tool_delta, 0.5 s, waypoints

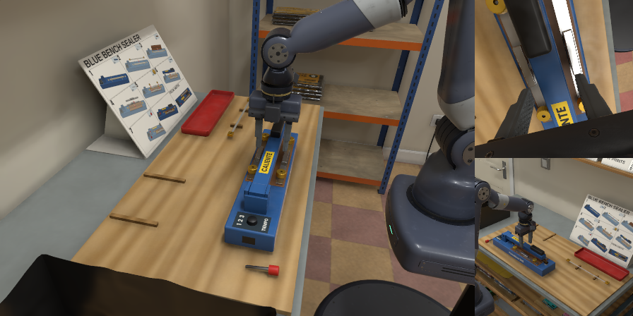R 91 427 729, 0 100 0, 97 0 -24, 52. Base. Camera 1408, 1 54 84, 100 -2 0

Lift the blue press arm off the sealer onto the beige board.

R501500515500500500500 B500500500
